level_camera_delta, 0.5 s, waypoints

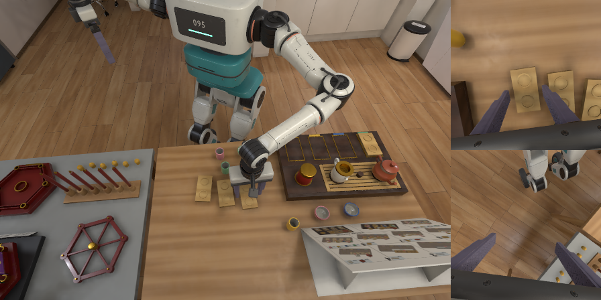R -475 483 790, 0 100 0, 52 0 -86, 128. L 57 748 312, 0 100 0, -99 0 -13, 70. Base. Camera 783, -3 83 55, 100 3 0

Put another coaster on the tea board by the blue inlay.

R500500500 L500519500500500500460 B500500500
